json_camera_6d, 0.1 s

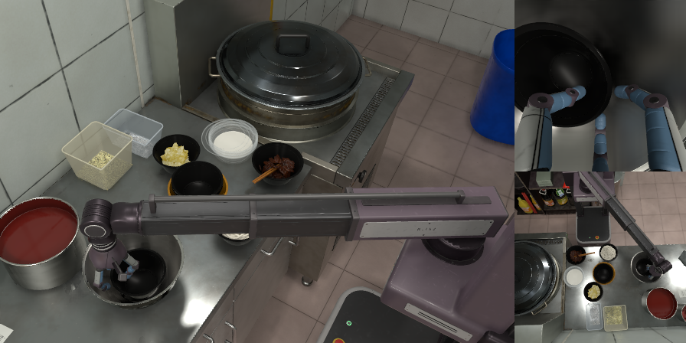R -379 274 1328, -5 67 74, -99 3 -10, 50, tips 0 -33 146, 28 16 147, -28 17 146. Camera 1256, 5 -67 -74
{"arm": {"position": [-0.379, 0.274, 1.328], "rotation": [0.089, 0.737, -0.670, -0.995, 0.031, -0.098], "gripper": 0.050, "thumb": [0.000, -0.033, 0.146], "index": [0.028, 0.016, 0.147], "middle": [-0.028, 0.017, 0.146]}}

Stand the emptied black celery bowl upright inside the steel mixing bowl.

{"arm": {"position": [-0.377, 0.257, 1.309], "rotation": [0.089, 0.737, -0.670, -0.995, 0.031, -0.098], "gripper": 0.050, "thumb": [0.000, -0.033, 0.146], "index": [0.029, 0.017, 0.146], "middle": [-0.028, 0.017, 0.146]}}
